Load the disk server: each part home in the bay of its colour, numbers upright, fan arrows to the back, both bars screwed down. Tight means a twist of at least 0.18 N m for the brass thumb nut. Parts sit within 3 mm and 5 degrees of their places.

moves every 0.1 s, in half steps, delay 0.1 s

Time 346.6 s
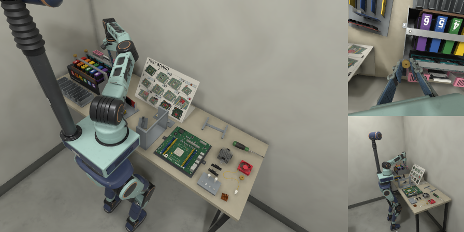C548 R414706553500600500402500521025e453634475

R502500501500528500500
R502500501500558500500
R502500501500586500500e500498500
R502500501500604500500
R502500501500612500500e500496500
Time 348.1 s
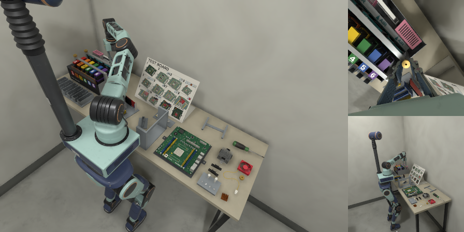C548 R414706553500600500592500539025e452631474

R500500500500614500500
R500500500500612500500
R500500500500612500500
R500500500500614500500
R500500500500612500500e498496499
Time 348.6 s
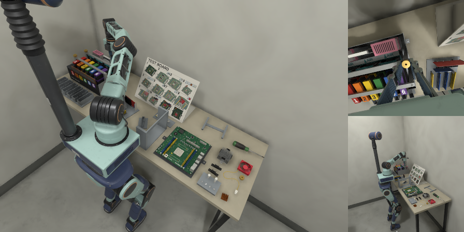C548 R414706553500600500578500437025e450629474

R500500500500612500500
R500500500500614500500
R500500500500612500500
R500500500500610500500e496492499
R500498500500594500500
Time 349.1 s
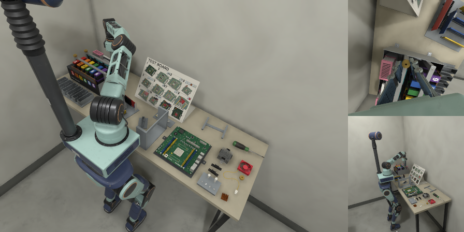C548 R414706553500600500482500402025e449626473

R500498500500574500500
R500498503500542500500
hold
hold
R500500500500500500500
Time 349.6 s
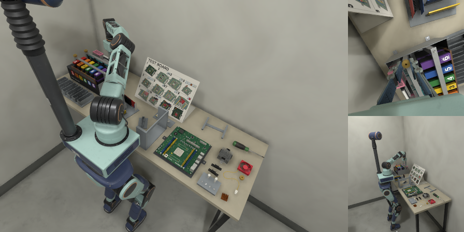C548 R414706553500600500433500426025e448625473

hold
hold
hold
R500500500500500500510
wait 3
R500500500500496500500
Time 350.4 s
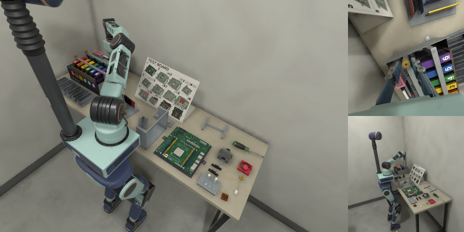C548 R414706553500600500433500426035e448625473

R500500500500476500500
R499500502500448500500
R499500502500420500500
R500500500500398500500
R503500500500388500500e509510502
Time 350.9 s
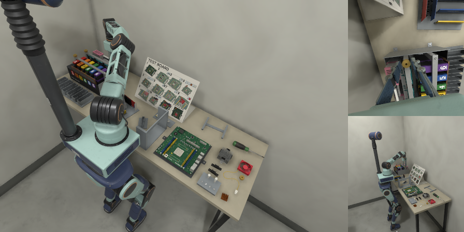C548 R414706553500600500464500407035e448626473

R500500500500386500500
R500500500500386500500
R500500500500388500500e509512502
R500500500500388500500
R502500501500388500500
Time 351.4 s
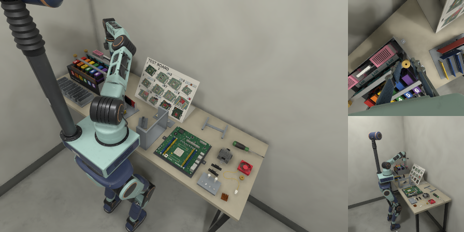C548 R414706553500600500565500424035e450628474

R500500500500386500500
R500502500500388500500
R500502500500388500500e507512501
R500500500500388500500
R500500500501386498500
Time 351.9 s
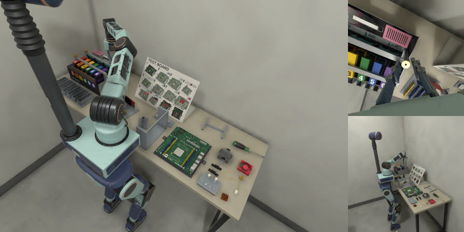C548 R414706553500600500598500519035e451630474

R500500500501386498500
R500500500500386500500e504508501
R500500500500388500500
R500500500500388500500
R498498499500388500500e503508502
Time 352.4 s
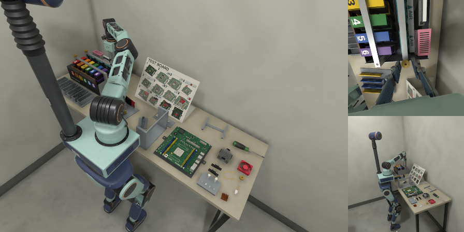C548 R414706553500600500530500596035e452632474

R500500500500386500500
R500502500500388500500
R500502500500386500500
R500500500500386500500e502510501
R500500500500404500500
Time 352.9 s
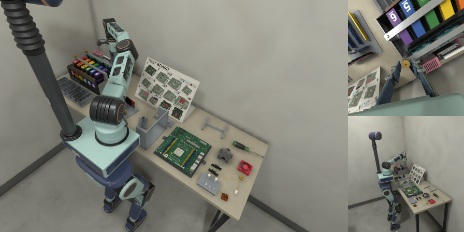C548 R414706553500600500430500571035e453633474

R500500500500424500486
R500500500501454498500
R500500500
R500500500500498500500
R500500500500502500500
